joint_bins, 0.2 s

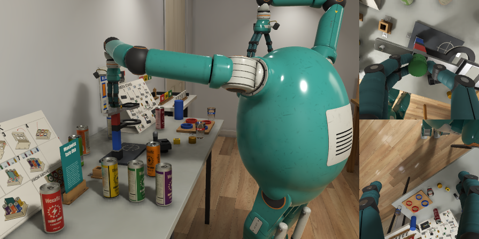R joints 6 146 43 115 -26 88 141, 243 -183 462, 0 0 -100, 0 100 0, 126, tips 0 -75 146, 12 74 147, -12 74 147. L joints 88 67 -66 65 -87 98 -20, 551 398 264, -1 2 -100, 79 -61 -2, 21, tips 0 19 144, 12 -18 146, -12 -19 146. Torso joints 484. Base. Camera -602 1010 523, 74 -62 -25, -64 -77 0

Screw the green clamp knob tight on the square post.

128 128 128 128 128 128 128 255 128 128 128 128 128 128 128 128 128 128 127 128 128 127 129 39 13 128 128 128 128 128 128 128 128 128 128 128 128 128
